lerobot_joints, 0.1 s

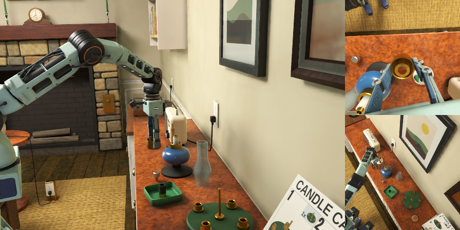R joints 4 54 36 71 -32 65 39, 619 166 105, -1 0 -100, 9 100 0, 58. Torso joints 376. Camera 145 -1065 542, 40 88 -24, 91 -42 -3
{"j1.pos": 4.2, "j2.pos": 54.2, "j3.pos": 36.3, "j4.pos": 71.2, "j5.pos": -31.8, "j6.pos": 64.9, "j7.pos": 39.2, "grip.pos": 42, "t1.pos": 376.4}

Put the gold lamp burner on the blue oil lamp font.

{"j1.pos": 8.1, "j2.pos": 54.7, "j3.pos": 42.7, "j4.pos": 69.5, "j5.pos": -36.3, "j6.pos": 69.2, "j7.pos": 12.4, "grip.pos": 33, "t1.pos": 376.6}
